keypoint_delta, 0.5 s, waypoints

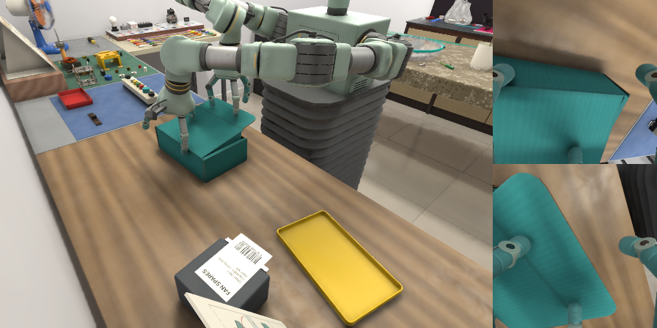R -41 383 819, 0 100 0, 96 0 -26, 102, tips 0 -59 147, 51 29 147, -50 29 146. L -197 413 708, -23 94 24, -97 -22 -4, 136, tips 0 76 147, 66 -38 147, -66 -38 147. Base. Camera 512, 1 60 80, 100 -1 0

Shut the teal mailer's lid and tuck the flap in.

R510499514518500496483500505t500511500i493495500m509495500 L500501501504501500495499499t500499500i500500500m500498500 B500500500
